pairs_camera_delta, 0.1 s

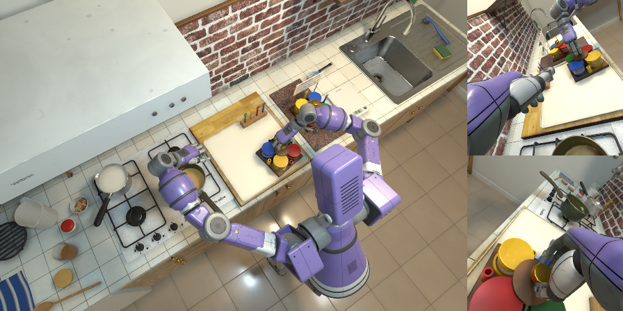R 243 -52 1404, 0 39 92, -88 44 -19, 27, tips 15 27 123, 24 71 125, 6 69 124, -10 40 62. L -164 30 1197, 8 35 94, -64 74 -22, 0, tips 65 -95 80, 23 -80 105, 5 -84 111, -13 -79 106. Base. Camera 1411, 1 -40 -92

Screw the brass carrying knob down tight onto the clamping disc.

R: position x=+0 y=+0 z=+0 rotation rx=-0.2 ry=+11.1 rz=+25.7 grip=-15 thumb thumb_x=+1 thumb_y=+13 thumb_z=-3 index index_x=-1 index_y=-10 index_z=-1 middle middle_x=+0 middle_y=-6 middle_z=-1 ring ring_x=+0 ring_y=+0 ring_z=-3 | L: position x=+0 y=+0 z=+0 thumb thumb_x=+0 thumb_y=+0 thumb_z=+0 index index_x=+0 index_y=-1 index_z=+0 middle middle_x=+0 middle_y=-1 middle_z=+0 ring ring_x=+0 ring_y=+0 ring_z=+0 | base forward=+0 left=+0 turn_left=+0.0
